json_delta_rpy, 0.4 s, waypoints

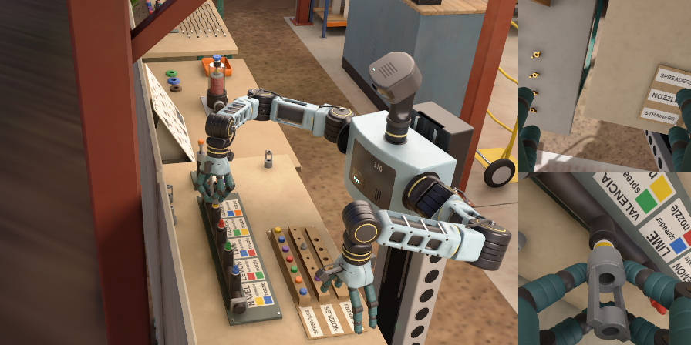R 513 -219 1021, 18 17 -97, -56 83 5, 21, tips 18 -18 129, 19 19 130, -19 4 125, -19 -4 125. L 462 401 1126, 0 0 -100, 0 -100 0, 112, tips 19 66 131, 19 -66 131, -19 -66 131, -19 66 131. Base. Camera 1113 1166 2076, -40 -74 -54, -89 45 5

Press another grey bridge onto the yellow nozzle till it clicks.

{"right": {"position": {"x": -0.7, "y": -0.1, "z": -27.0}, "grip": 0.06, "thumb": {"thumb_x": 0.5, "thumb_y": 35.1, "thumb_z": -23.0}, "index": {"index_x": 1.0, "index_y": -51.9, "index_z": -50.0}, "middle": {"middle_x": 0.0, "middle_y": -35.5, "middle_z": -36.1}, "ring": {"ring_x": 0.0, "ring_y": 35.5, "ring_z": -36.1}}, "left": {"position": {"x": -0.1, "y": -0.1, "z": 0.0}}, "base": {"forward": -0.2, "left": 0.0, "turn_left": 0.0}}
